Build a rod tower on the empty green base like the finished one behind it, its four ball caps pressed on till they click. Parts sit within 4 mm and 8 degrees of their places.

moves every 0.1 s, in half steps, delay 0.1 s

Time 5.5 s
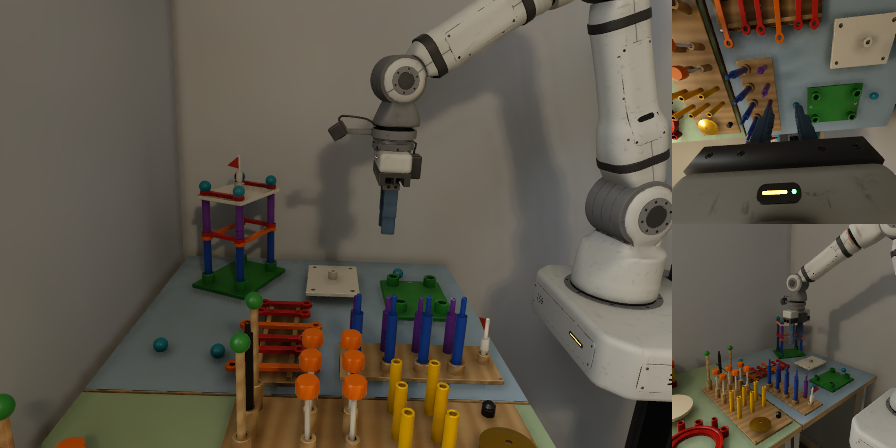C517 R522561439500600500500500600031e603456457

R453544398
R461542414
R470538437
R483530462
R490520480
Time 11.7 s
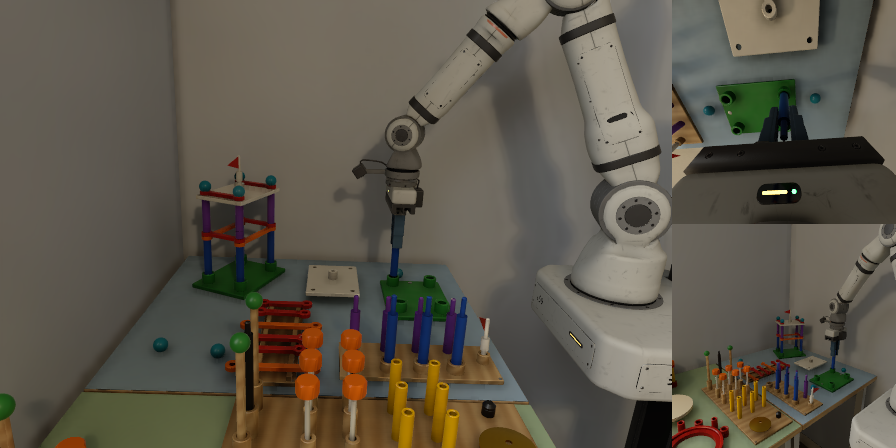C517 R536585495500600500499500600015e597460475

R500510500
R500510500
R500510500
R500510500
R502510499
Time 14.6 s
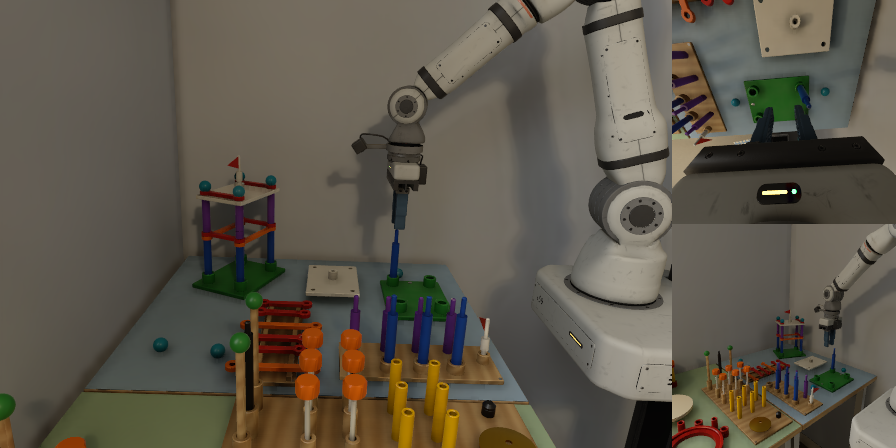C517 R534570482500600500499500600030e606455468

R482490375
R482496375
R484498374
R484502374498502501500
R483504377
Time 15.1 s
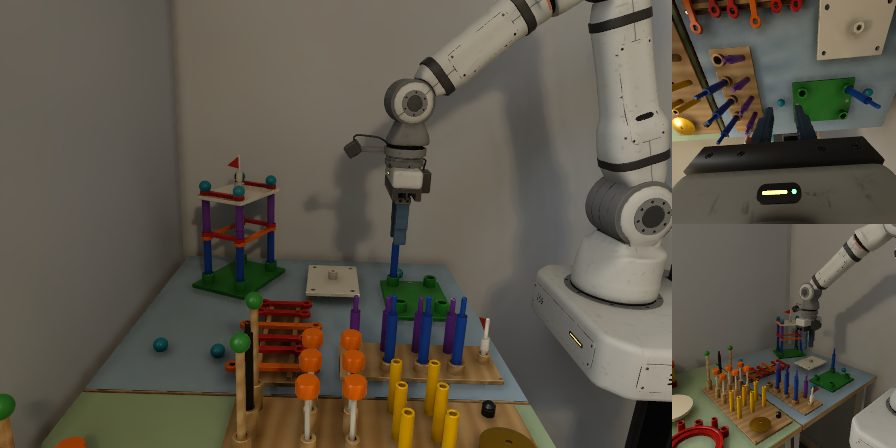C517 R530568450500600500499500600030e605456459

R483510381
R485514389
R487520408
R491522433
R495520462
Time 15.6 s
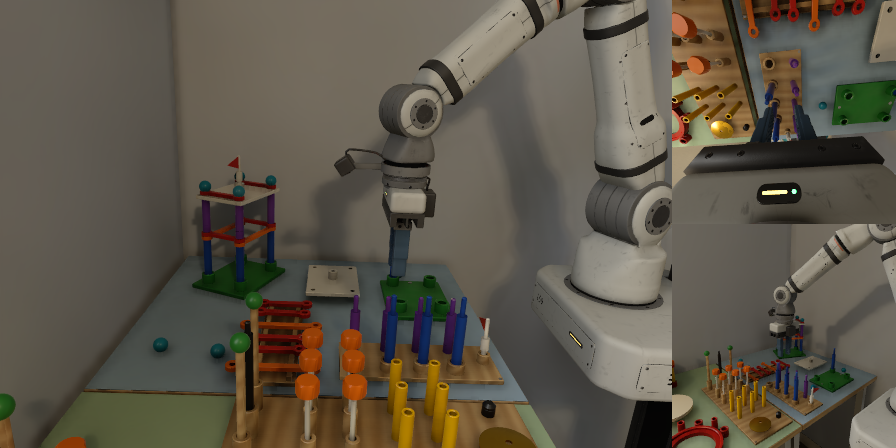C517 R526570421500600500500500600030e598459449

R496514484
R497508495
hold
hold
R501500502
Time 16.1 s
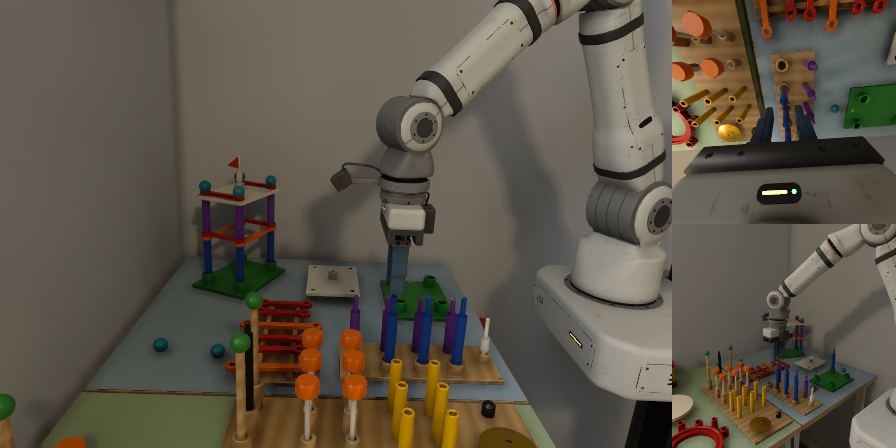C517 R525573416500600500500500600030e595461446

hold
hold
hold
R500514500
R500532500
R500550500
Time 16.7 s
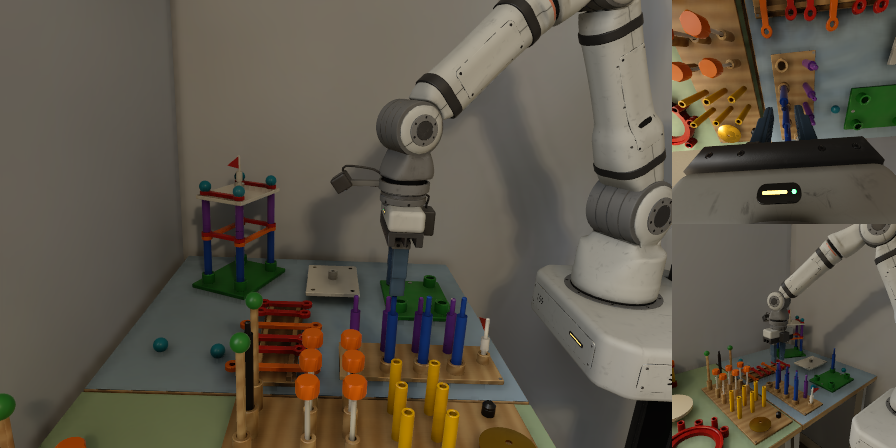C517 R525575416500600500500501600030e594461446

R500558500499500498500
R500558500
R500552500
R503536501
R503520501
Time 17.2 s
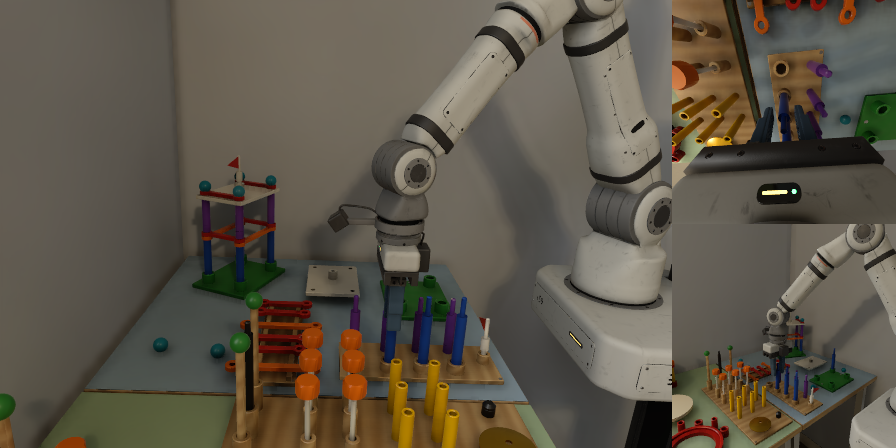C517 R525589416501600499500501600030e587466443

R500508500
hold
R500500500
R500500500500500500470
hold
hold
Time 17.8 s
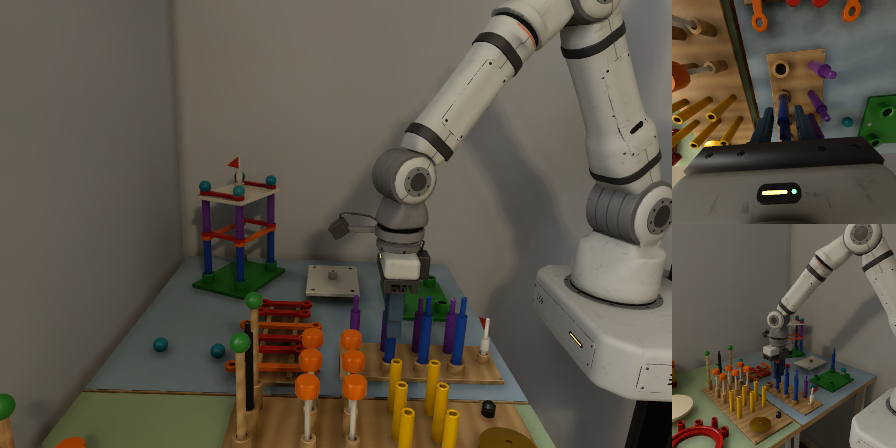C517 R525591416501600499500501600030e585467442

hold
hold
hold
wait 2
R500484500
R500466500
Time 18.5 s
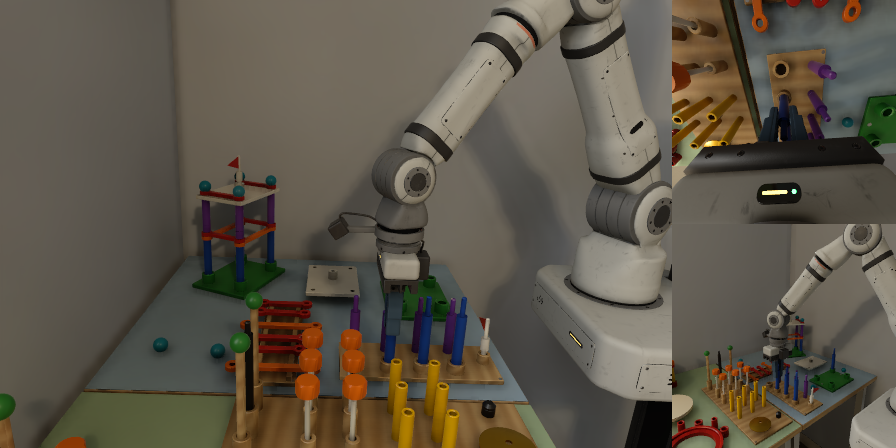C517 R525591416501600499500501600015e585467442

R500438500
R502418504
R505396522
R511392548
R518422585
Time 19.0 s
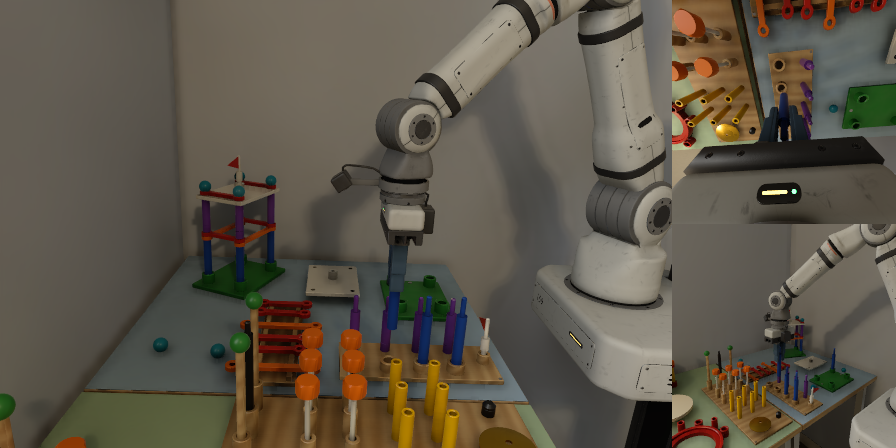C517 R526571419500600499500501600015e595461446

R526468614
R526510628502500499500
R528538627
R526558619
R523568609
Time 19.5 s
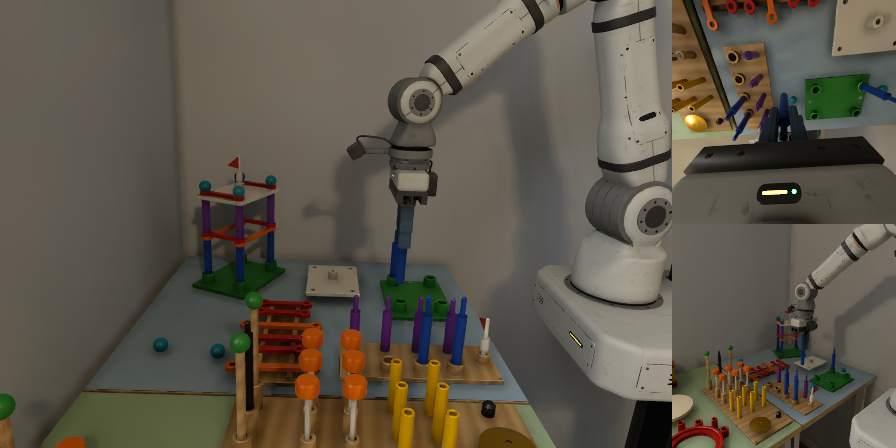C517 R532569448500600499500501600015e606456458

R519566587
R513558563
R508542534
R504528516
hold
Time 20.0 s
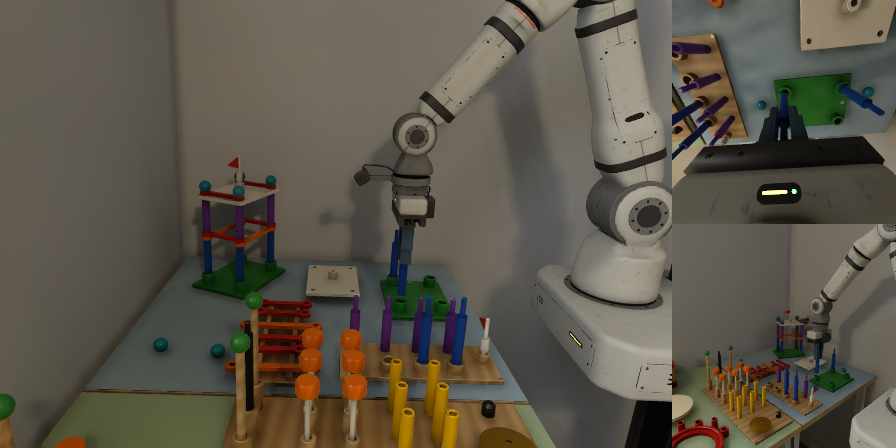C517 R536583465500600499500501600015e600457463

hold
R500500500
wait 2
R500502500
R503506501
R503510501
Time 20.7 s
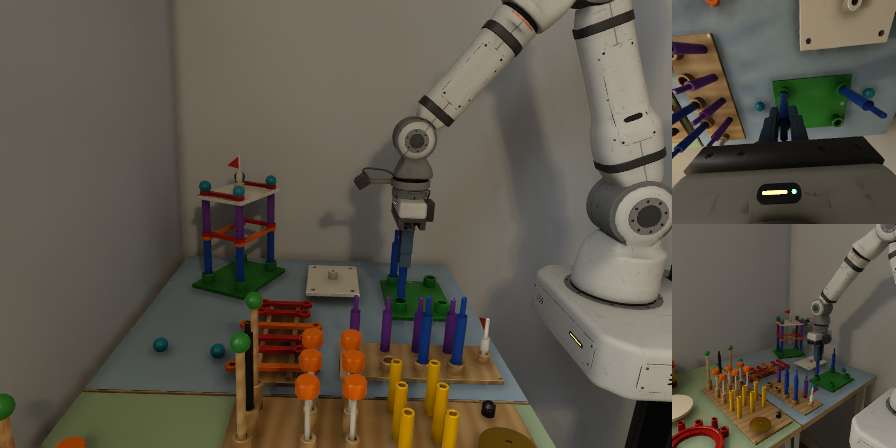C517 R536584465500600500500500600015e599458464

R500512500
R500512500
R500510500
R500510500
R500510500
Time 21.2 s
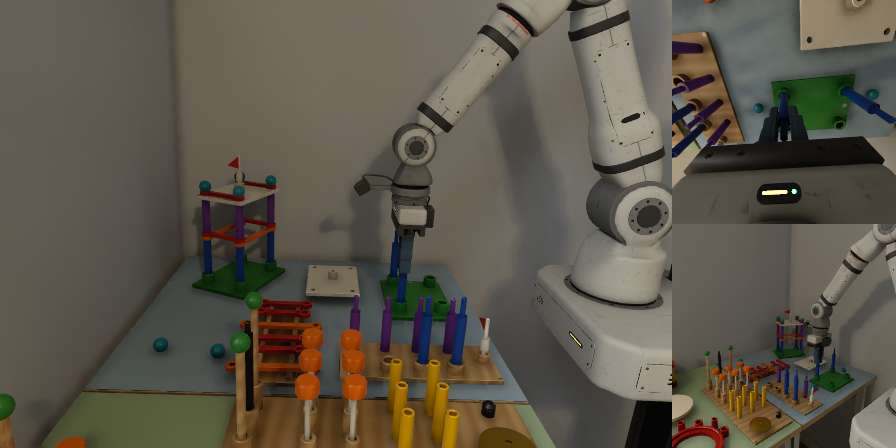C517 R536587465500600500500500600015e597459464

R500510500
R500510500
R500510500
R500510500
R502508499
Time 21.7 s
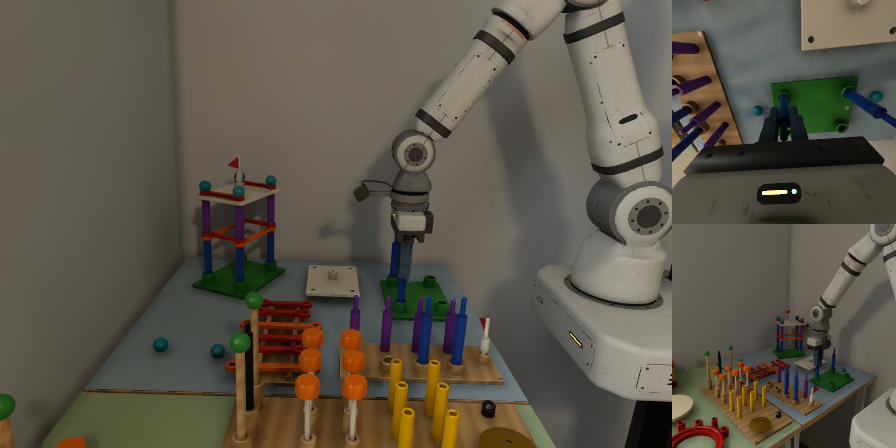C517 R536590465500600500500500600015e595460464

R500506500
R500504500
hold
hold
R500502500500500500515
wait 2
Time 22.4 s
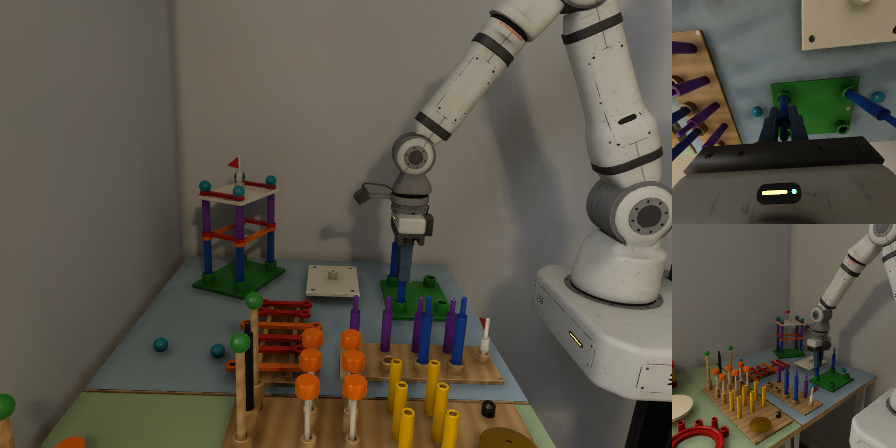C517 R536591465500600500500500600015e594460464

hold
hold
hold
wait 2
R500478500
R500454500
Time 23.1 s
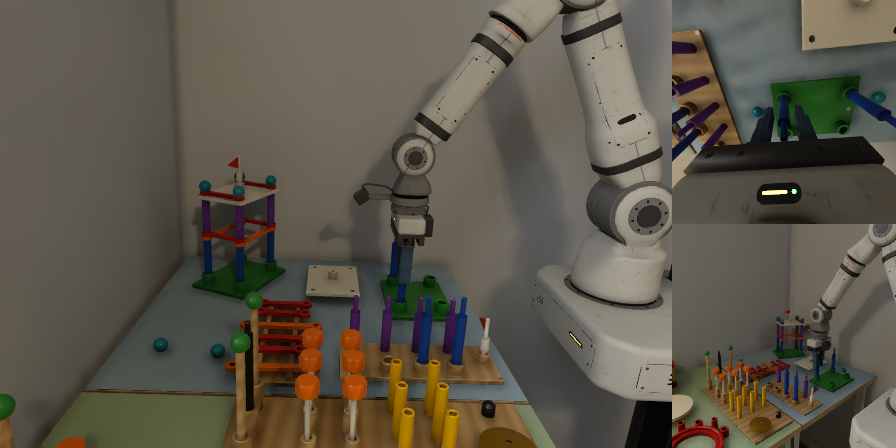C517 R536591465500600500500500600030e594460464

R500424500
R503412492
R504426449
R506452401
R504476370
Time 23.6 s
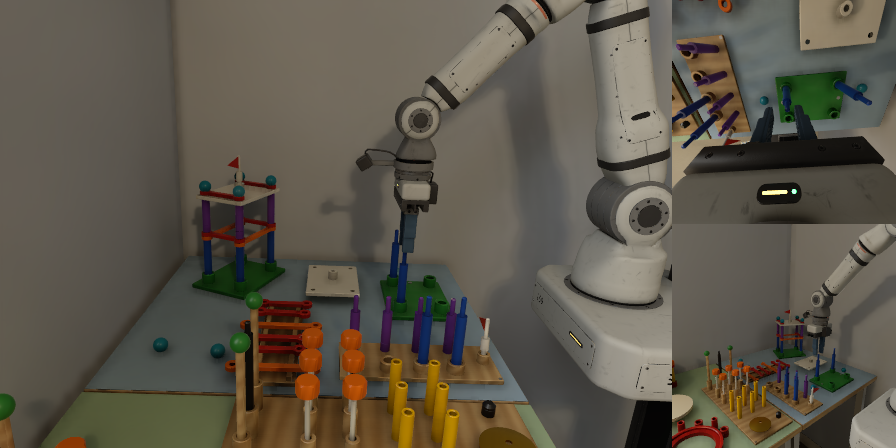C517 R536574462500600499500501600030e607455462

R505488363
R506496365
R507502371
R506510392
R503514418
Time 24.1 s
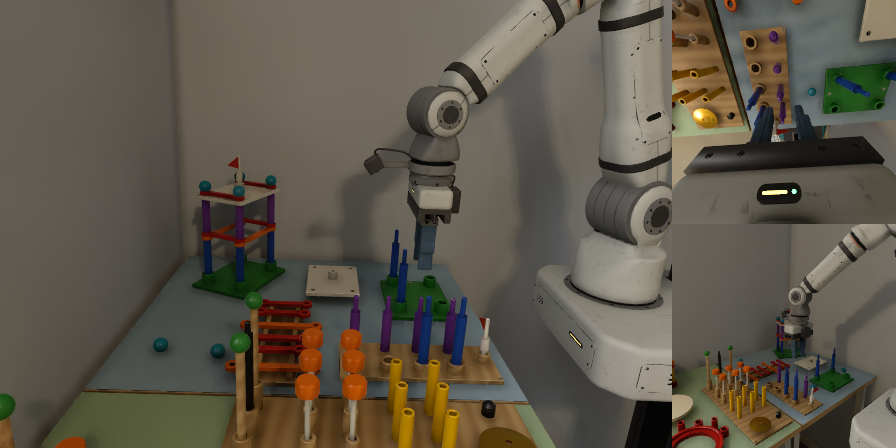C517 R538570428500600500500500600030e607456453

R502516450
R501514475
R500508491
hold
hold
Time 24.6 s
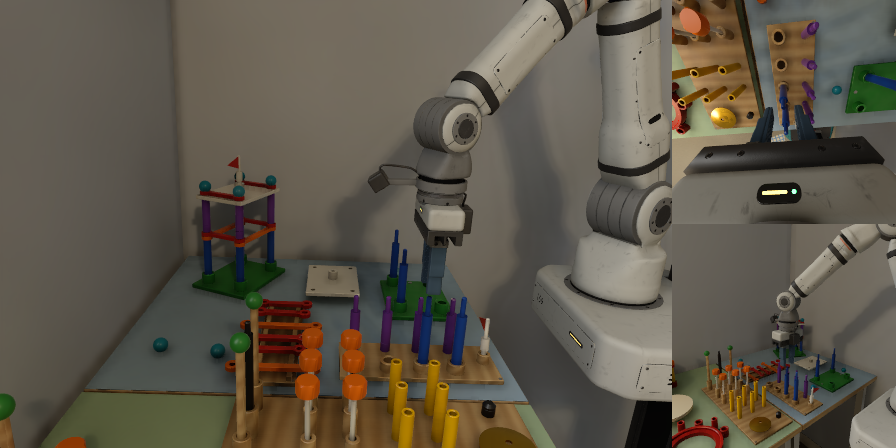C517 R538573416501600500500500600030e603457448

hold
hold
R502516499
R502534499
R500550500
R501558502
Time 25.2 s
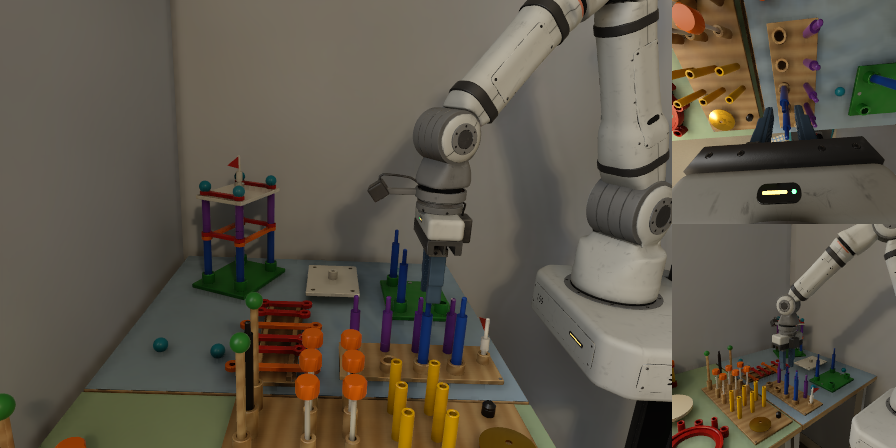C517 R538578416501600500500500600030e602458447

R501558502
R500552500
R500536500
R502522499
hold
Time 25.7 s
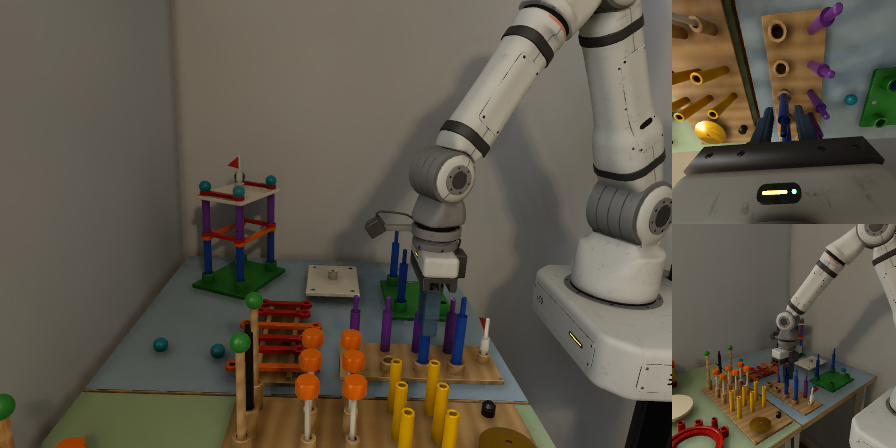C517 R538590416501600500500500600030e594462443

R500502500
hold
R500500500500500500470
R500500500
hold
hold
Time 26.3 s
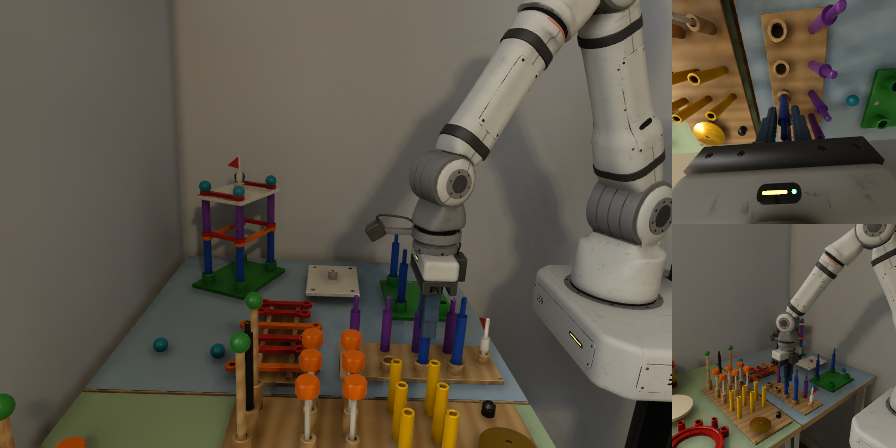C517 R538591416501600500500500600016e593463443

hold
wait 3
R500486500
R500470500
R500448500
R501430502
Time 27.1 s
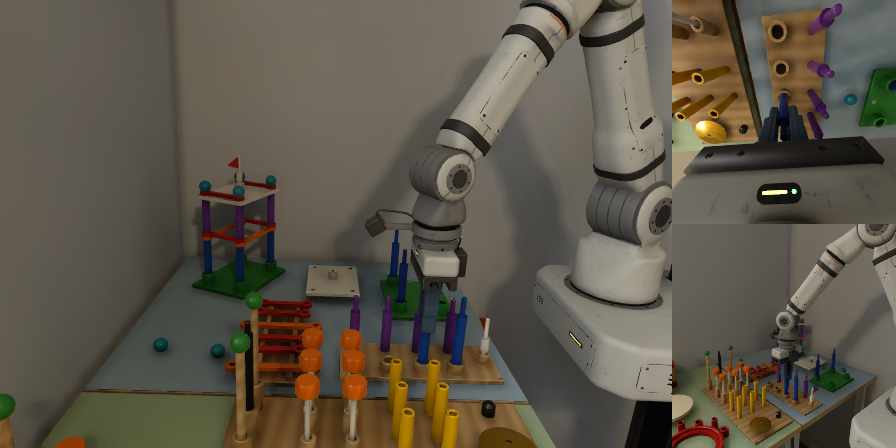C517 R538588416500600500500500600015e595462444

R503406510
R506394526
R513408561
R520438593500500500500
R524470615
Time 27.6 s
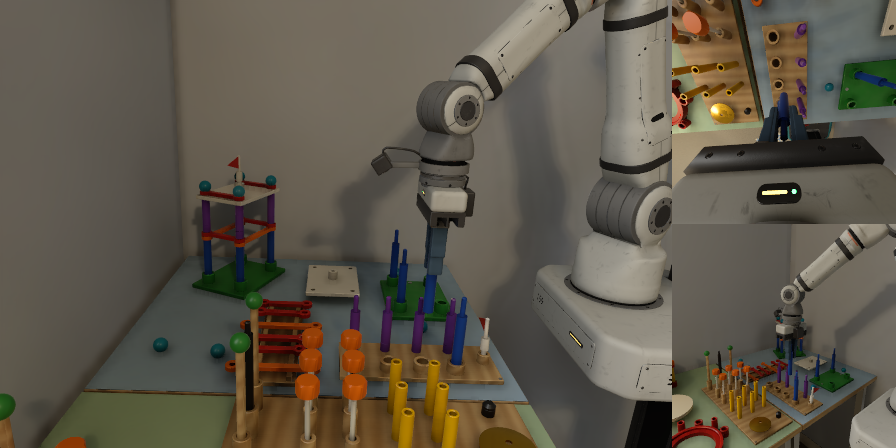C517 R540566422500600499500501600015e610455452

R528492623
R526508623
R526520623
R528528623
R527534621
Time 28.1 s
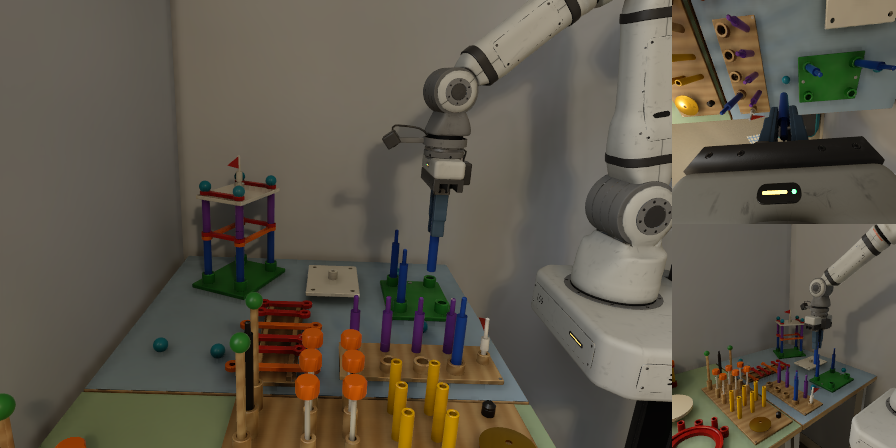C517 R546564452500600498500502600015e622452461

R527540621
R525546617
R524550611
R522552601
R518550580
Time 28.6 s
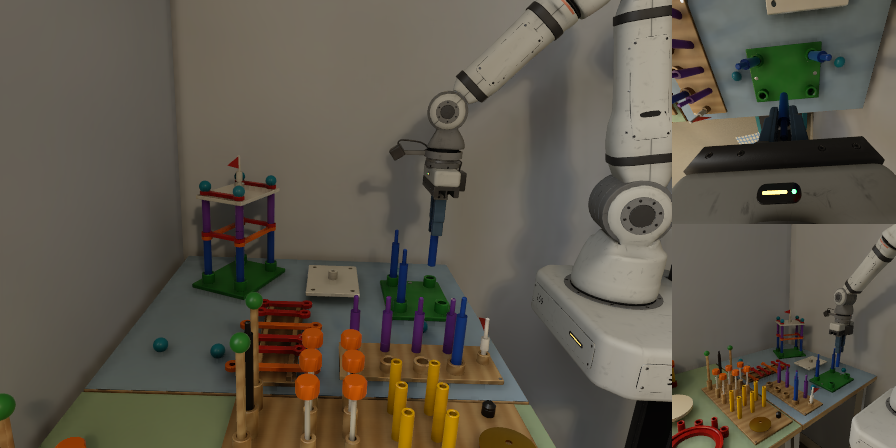C517 R553574482500600498500502600015e619453466

R513544558
R507532532
R504520516
R500510504
hold
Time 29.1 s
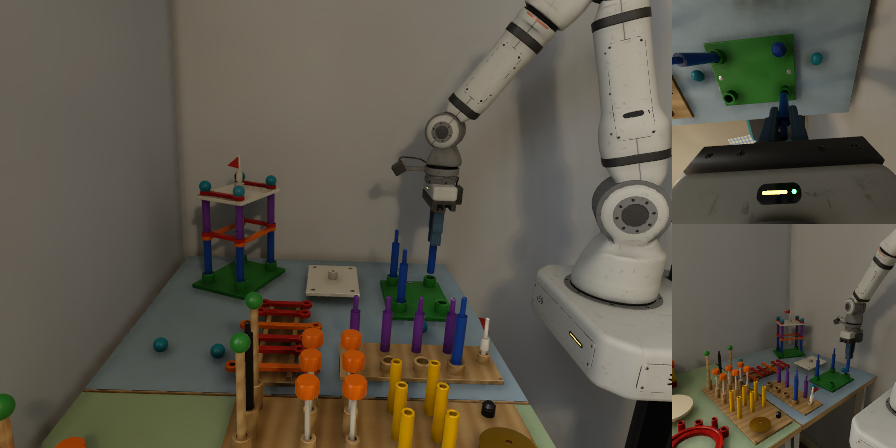C517 R556583495500600499500501600015e612454472

R500500500
hold
hold
hold
R500502500
R500506500
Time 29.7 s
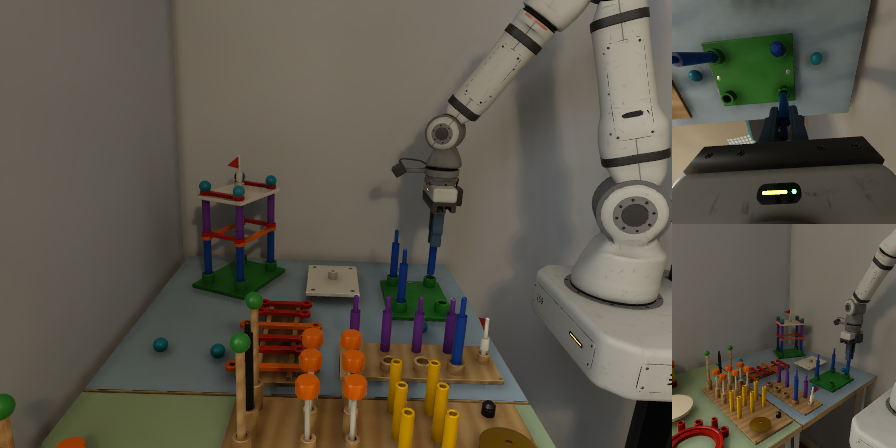C517 R556584495500600499500501600015e611455472

R500510500
R500512500
R502512499
R502510499
R500510500
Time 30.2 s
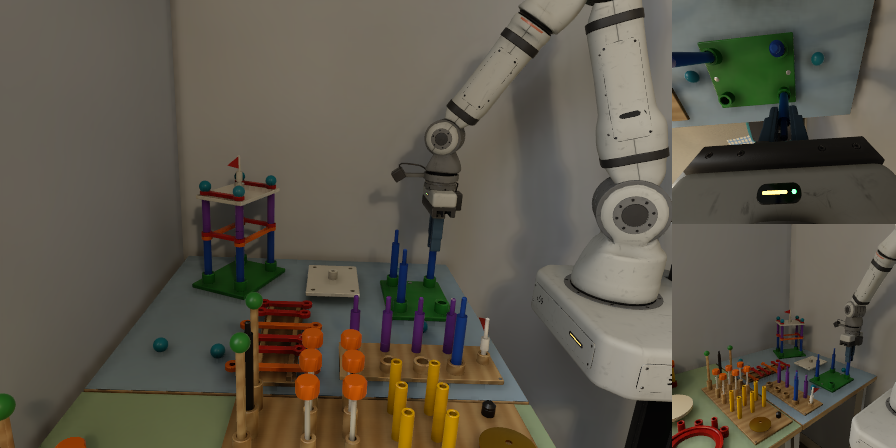C517 R556586495500600499500501600015e609455473

R500510500
R500512500
R500510500
R500510500
R500510500
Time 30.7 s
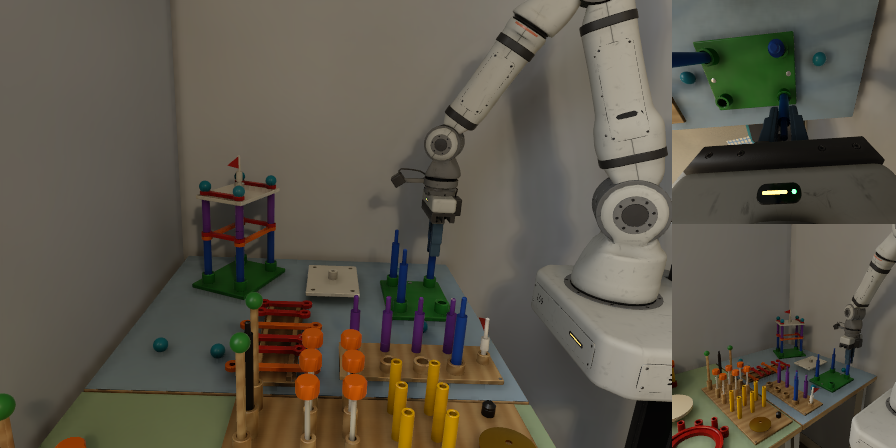C517 R556589495500600500500500600015e607456474

R500510500
R500506500
hold
hold
R500502500500500500515
hold
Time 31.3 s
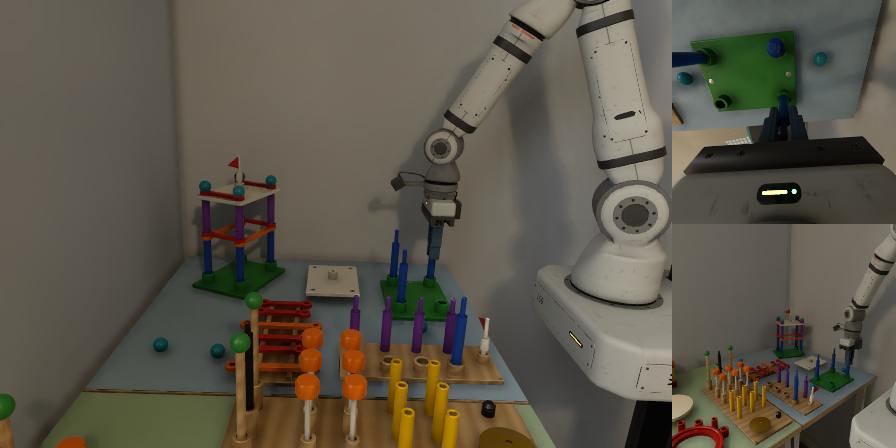C517 R556591495500600500500500600015e605456475

hold
hold
hold
hold
hold
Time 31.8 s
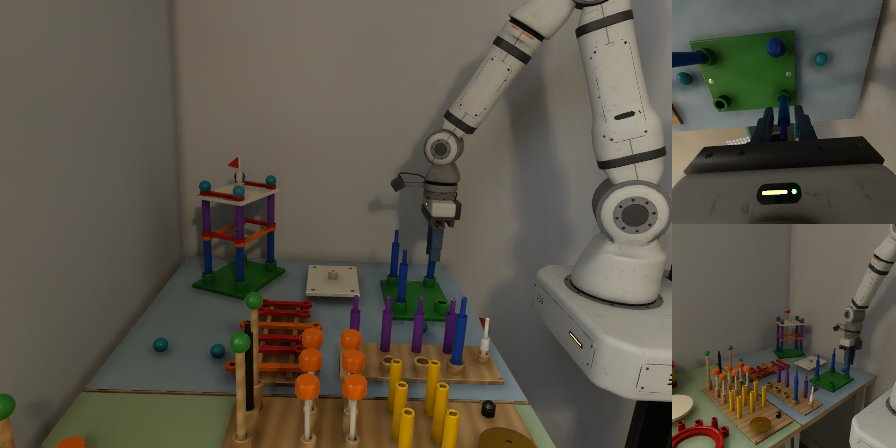C517 R556591495500600500500500600030e605457475

hold
hold
hold
R500482500
R500462500
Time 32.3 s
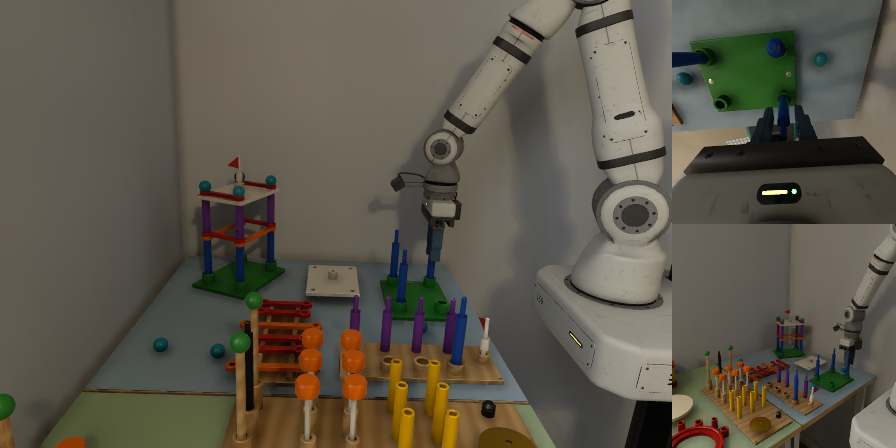C517 R556591495500600499500501600030e605457475

R500432500
R501414493
R499418462
R496440426
R493464396
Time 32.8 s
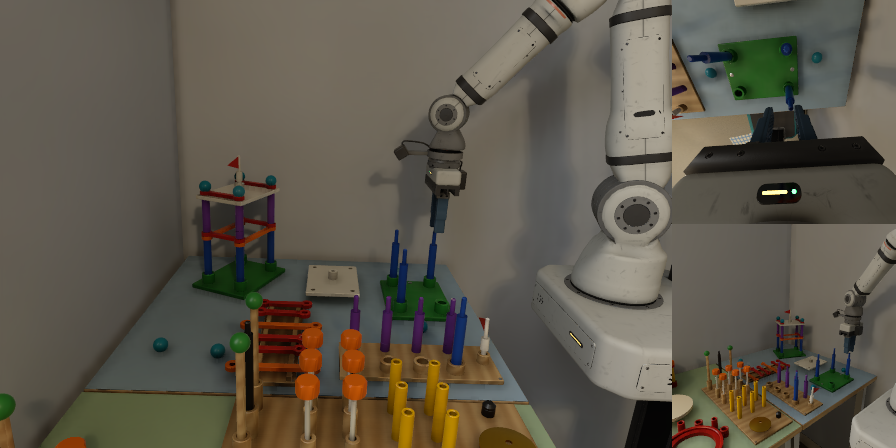C517 R556573490500600500500500600030e619453468

R494478380
R493486374
R493492374
R493496374
R494500373
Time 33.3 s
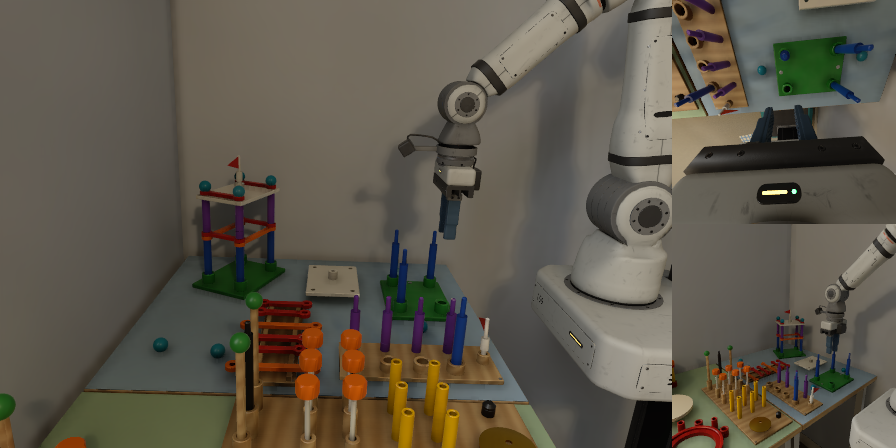C517 R554568460500600500500500600030e626452463

R492502372
R493506374
R493510378
R493514387
R495520409
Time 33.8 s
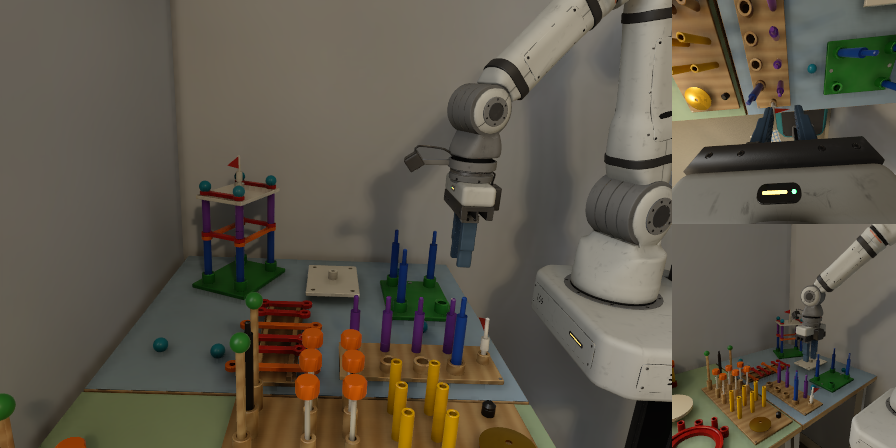C517 R552569429500600500500500600030e620453457

R495522433
R498520461
R500516482
R500510496
R499504498
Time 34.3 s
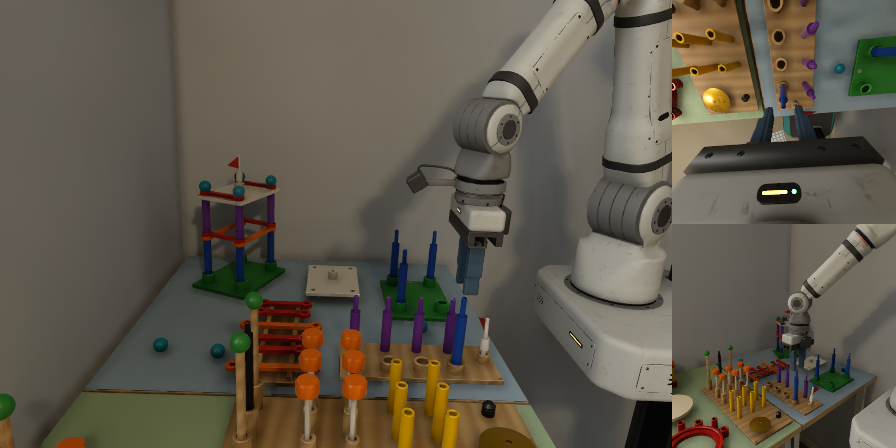C517 R552573416500600500500500600030e613454451

hold
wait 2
R500514500
R500532500
R500550500
R500558500
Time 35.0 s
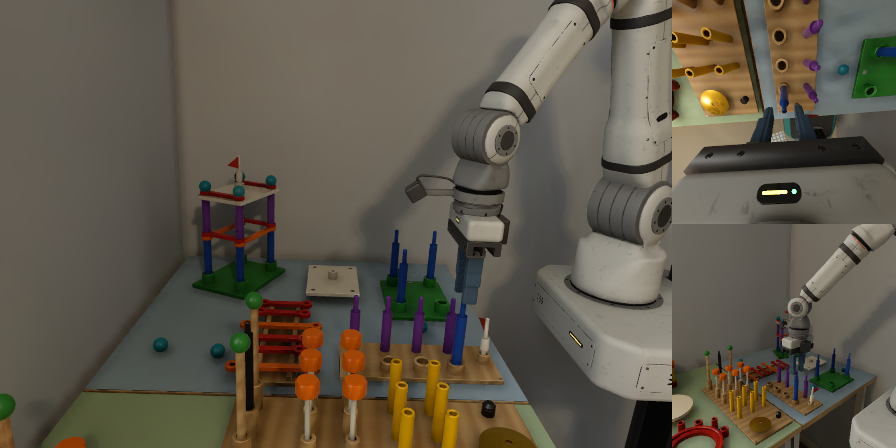C517 R551578416500600499500501600030e611455450

R500558500
R501552502
R501536502
R500520500
R500508500
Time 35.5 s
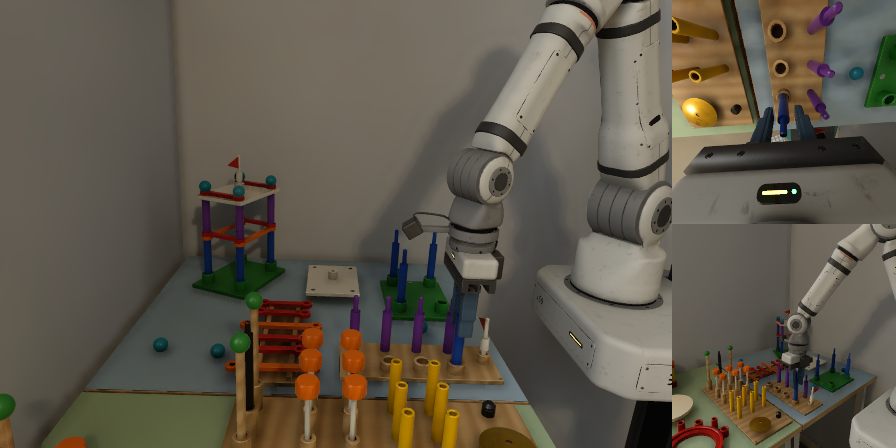C517 R551590416500600500500500600030e601459444

hold
R500500500
R500500500500500500470
hold
hold
hold
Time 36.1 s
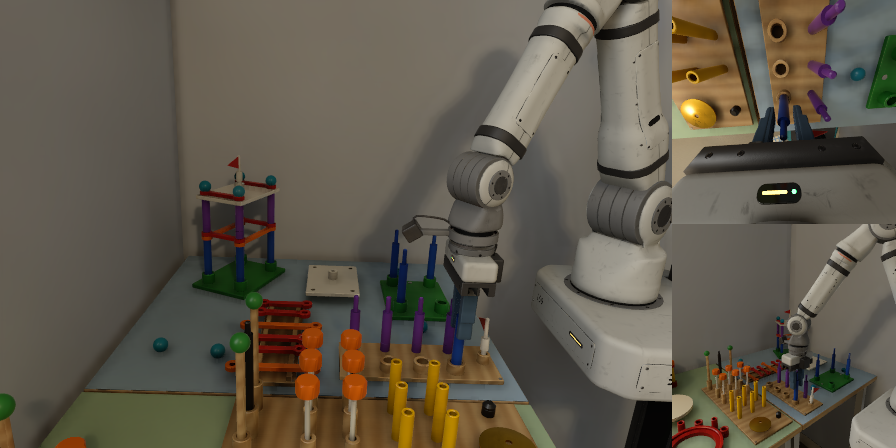C517 R551591416500600500500500600021e601459444

hold
hold
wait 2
R500484500
R500466500
R500440500
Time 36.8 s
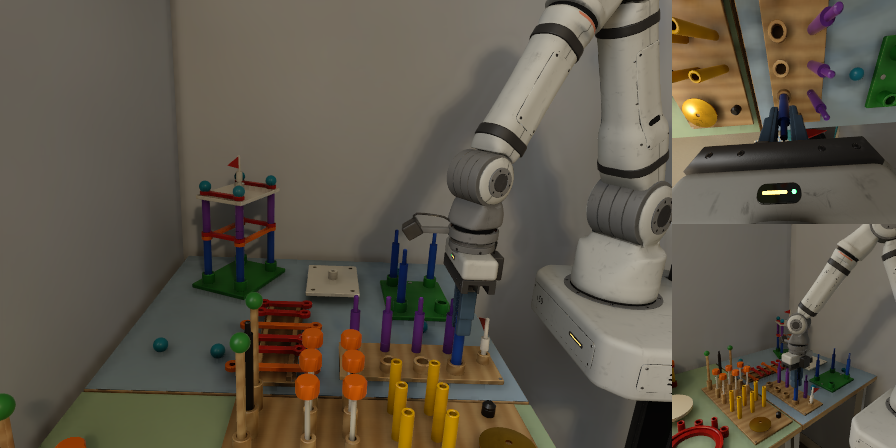C517 R551589416500600500500500600015e601459444

R499418503
R502396521
R505392547
R508422583
R510466614
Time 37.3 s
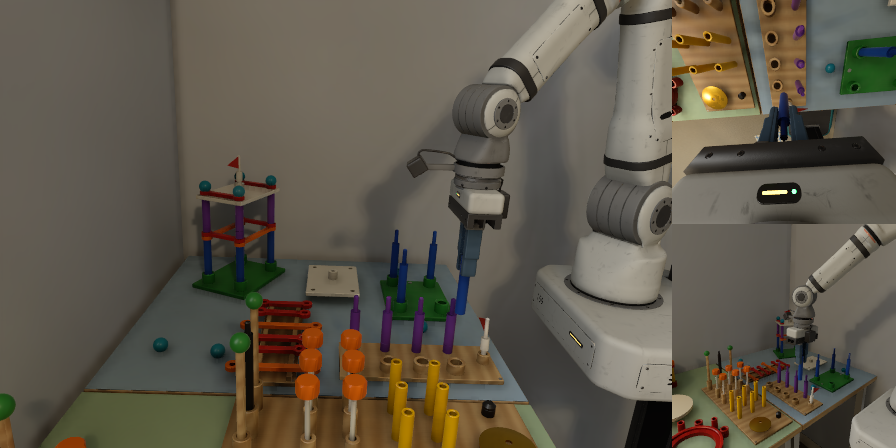C517 R552566423500600499500501600015e617453454

R511510629
R512538631
R512560622
R511570611
R510568587
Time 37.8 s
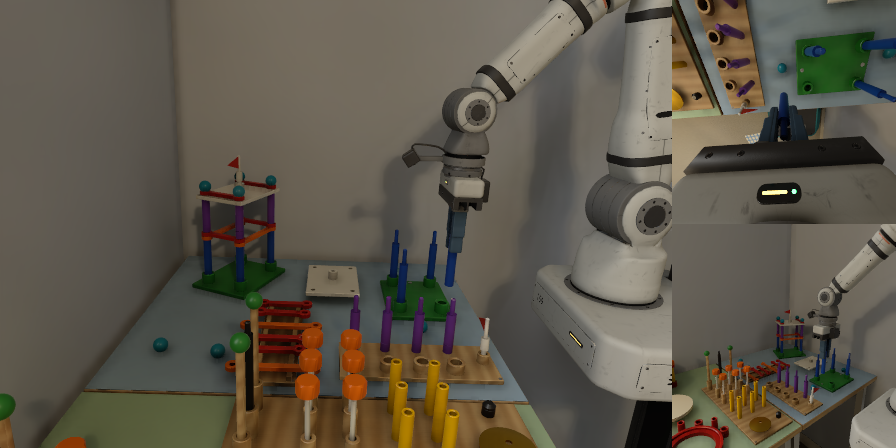C517 R555572454500600498500502600015e624452461

R507558563
R505542536
R502526517
R501512506
R501504502
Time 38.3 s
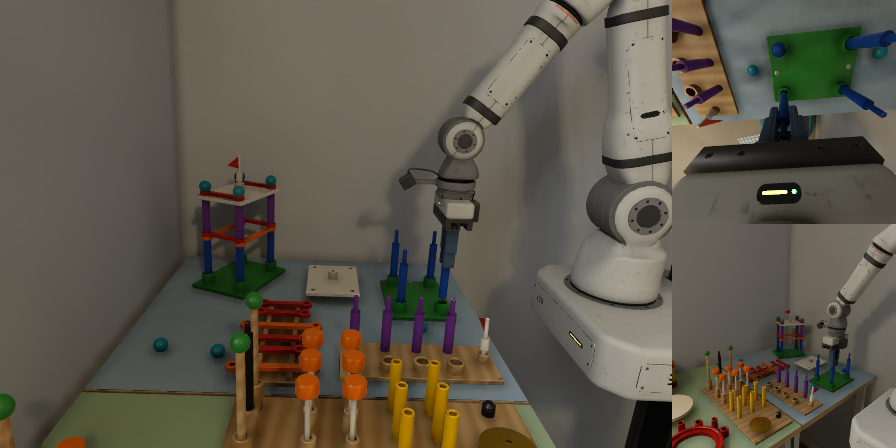C517 R556583465500600499500501600015e615453463

hold
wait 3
R500504500
R503508501
R503512501
R500512500
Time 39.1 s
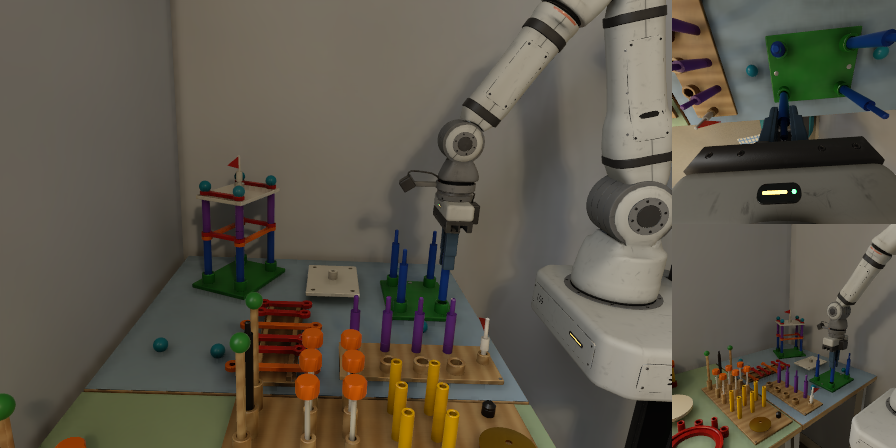C517 R556585465500600499500501600015e614454463

R500510500
R500510500
R500510500
R500510500
R500510500
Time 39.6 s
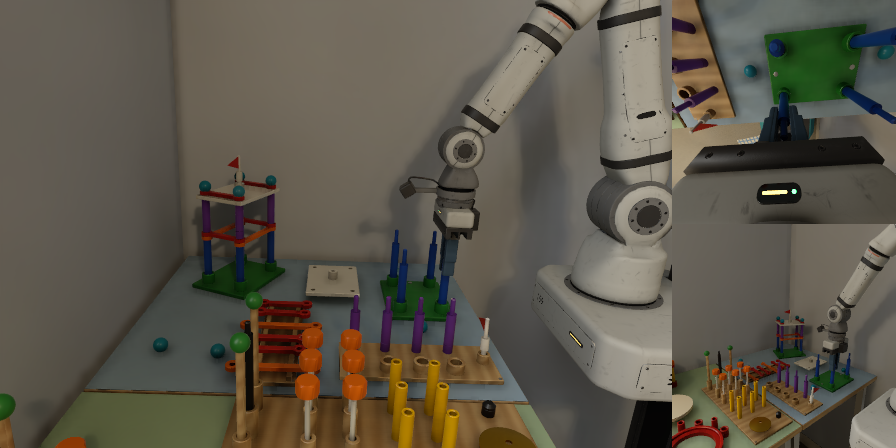C517 R556587465500600499500501600015e611454464

R500510500
R500510500
R500510500
R500508500
hold
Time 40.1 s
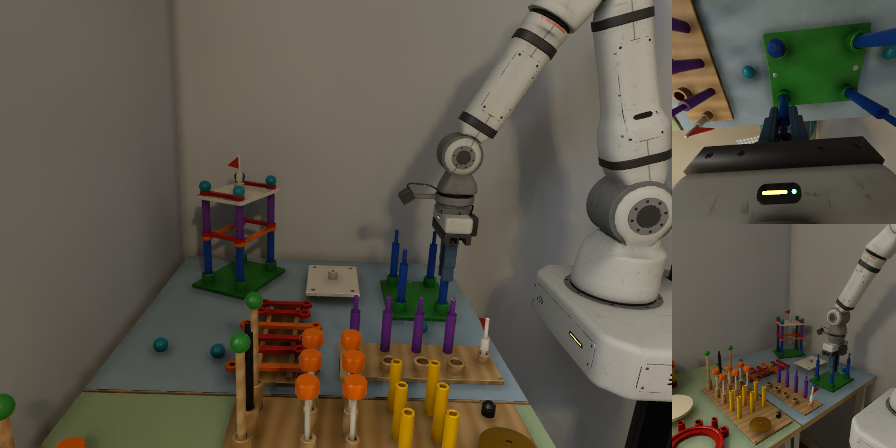C517 R556590465500600500500500600015e608455464

R500502500
hold
hold
R500502500500500500515
hold
hold
